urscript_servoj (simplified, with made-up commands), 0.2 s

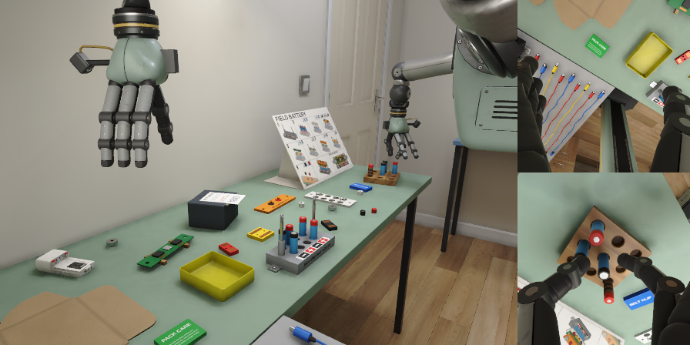R joints 108 97 -118 77 -81 1 -61, 315 -702 107, 0 1 -100, -67 74 1, 29, tips 0 -24 144, 23 102 129, 0 22 146, -23 102 129. L joints 142 48 -142 96 -78 31 -123, 522 398 325, 0 0 -100, 35 -94 0, 126, tips 0 76 145, 23 -74 147, 0 -74 147, -23 -74 147. Torso joints 749. Base. Camera 129 783 428, 46 -85 -27, -88 -47 -1
right: servoj([1.8900, 1.6889, -2.0517, 1.3478, -1.4055, 0.0108, -1.0673])
right: rq_move(197)
right: set_thumb([0.000, -0.024, 0.144])
right: set_index([0.023, 0.102, 0.129])
right: set_middle([0.000, 0.022, 0.146])
right: set_ring([-0.023, 0.102, 0.129])
left: servoj([2.4769, 0.8446, -2.4808, 1.6822, -1.3566, 0.5331, -2.1537])
left: rq_move(0)
left: set_thumb([0.000, 0.076, 0.145])
left: set_index([0.023, -0.074, 0.147])
left: set_middle([0.000, -0.074, 0.147])
left: set_ring([-0.023, -0.074, 0.147])
set_torso([0.749])
set_base([0.000, 0.000, 0.0000])

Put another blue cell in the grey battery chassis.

right: servoj([1.8739, 1.6793, -2.0476, 1.2862, -1.3929, 0.0223, -1.0965])
right: rq_move(196)
right: set_thumb([0.000, -0.025, 0.144])
right: set_index([0.023, 0.103, 0.130])
right: set_middle([0.000, 0.023, 0.146])
right: set_ring([-0.023, 0.103, 0.130])
set_base([0.000, 0.000, 0.0001])
